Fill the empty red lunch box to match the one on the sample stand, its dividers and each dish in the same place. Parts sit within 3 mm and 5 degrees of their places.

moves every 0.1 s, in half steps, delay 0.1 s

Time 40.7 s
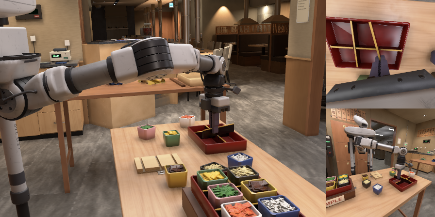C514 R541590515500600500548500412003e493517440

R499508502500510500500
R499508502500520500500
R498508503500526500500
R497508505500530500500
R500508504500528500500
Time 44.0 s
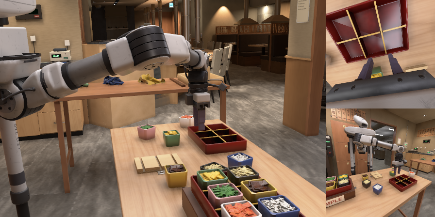C514 R526586519501600500520500402051e491511439

R394504520e497498489
R409508517500502500500e497490498
R429512512e502504501
R461510508e504514500
R485506503
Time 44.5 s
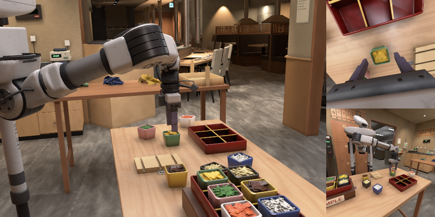C514 R503587523501600500518500402074e490511436

hold
R500500500
hold
R503510499500498500496
R505524499500496500500
R507532499500496500500
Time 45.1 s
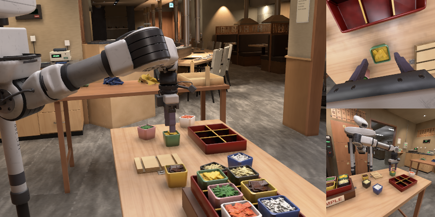C514 R503589524500600500519500402074e491512436

R504530500
R500522500
hold
hold
hold
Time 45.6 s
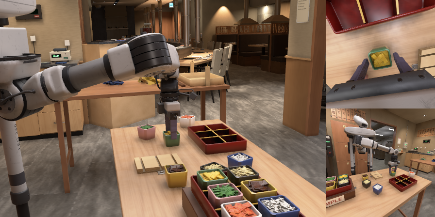C514 R503594524500600500520500402070e492514437

R500500500500500500481
hold
hold
hold
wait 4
R502474501
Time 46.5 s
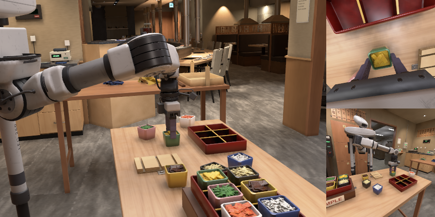C514 R503594524500600500520500402055e492514437

R505448503
R522426515
R540424527
R561440542
R576466553
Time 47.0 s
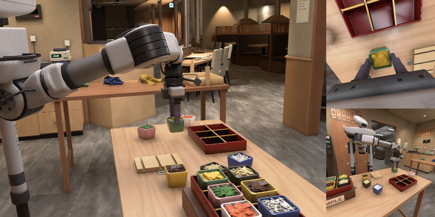C514 R511579528500600500520500402055e491509442

R585488557
R585498557
R573506549
R556510539
R532508521
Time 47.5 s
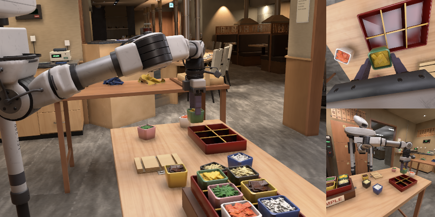C514 R530578541500600500520500402055e492515460

R512502507
R502500501
hold
R500500500
R500510500
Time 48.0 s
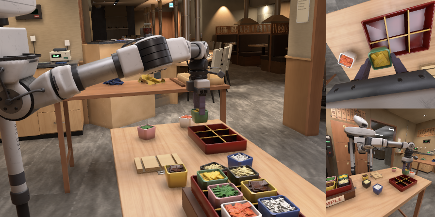C514 R531578542500600500520500402055e492516461

R500530500
R500550500
R500562500
R501556498
R501540498
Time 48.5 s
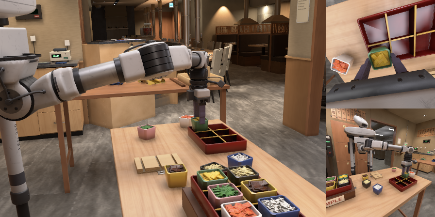C514 R531590542500600500521500402055e494522461

R500520500500500500510
R500508500500500500509
hold
R500500500
hold
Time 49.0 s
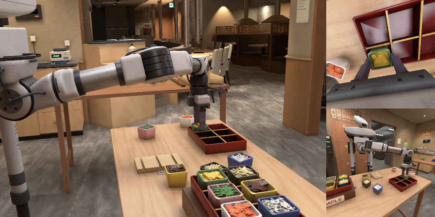C514 R531593542500600500521500402063e494523461

hold
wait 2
R499474497
R496452486500500500510
R488454452
R477478415
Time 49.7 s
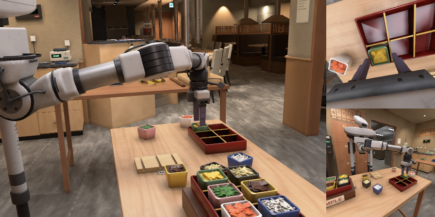C514 R531587540500600500520500402064e494520460

R474496393499502502500
R470500391
R470500391
R468500390
R469500388500502500500
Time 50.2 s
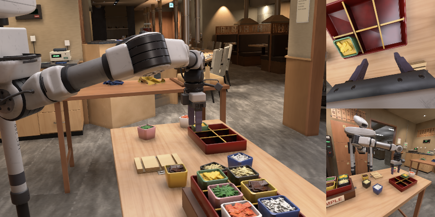C514 R523585511500600500520500402074e490513429

R470500391
R470500391
R470500391499502502500
R470500391
R470500391e442514405
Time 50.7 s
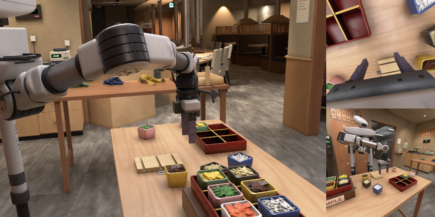C514 R515585484500600500518500402074e477509404

R471502389e438532403
R471502389499502502500e431528408
R470500391
R471502394
R474508409
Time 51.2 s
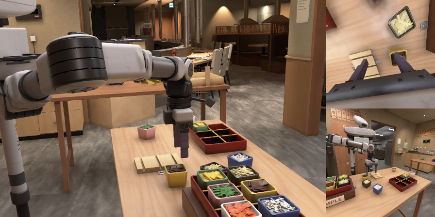C514 R508585457500600500517500401074e459513382

R481514429
R488512461
hold
R500500500
R502500501500502500500
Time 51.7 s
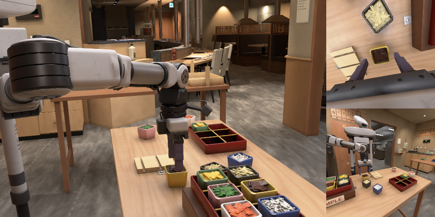C514 R505587447500600500517500402074e451514376

hold
hold
R500516500500502500495
R501532503
R501536503
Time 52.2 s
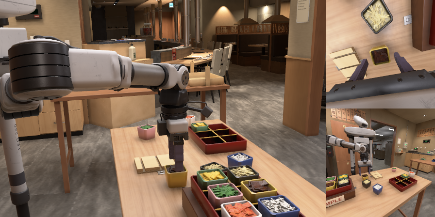C514 R505590447500600500516500401074e452516376

R500526500
R498514499
R500504500
hold
R500500500500502500482
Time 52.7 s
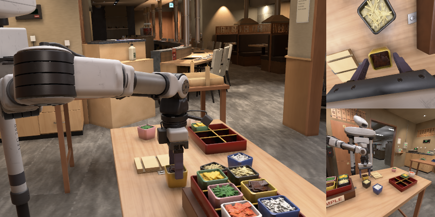C514 R505594447500600500516500401069e453517376

hold
hold
R500500500
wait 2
R502472501
R505444507
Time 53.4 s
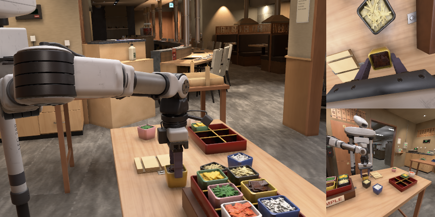C514 R505593447500600500515500401055e453516376

R516424528500498500500
R529428554
R545446579500498500500
R552468590500498500500
R556486596
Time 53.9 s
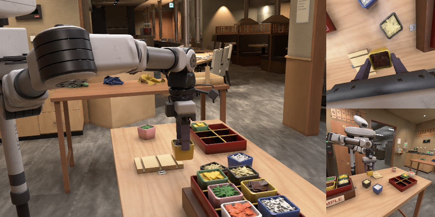C514 R513578461499600500516500401055e463510387

R556494596501498498500
R555498598501498498500
R556500596501498498500
R557500597
R557500597500498500500
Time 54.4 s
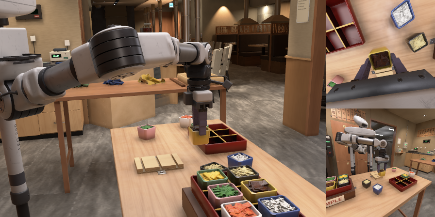C514 R527577486500600500518500402055e481511409

R555500598
R556500596501498498500
R556500596501498498500
R556498596
R556500596501498498500
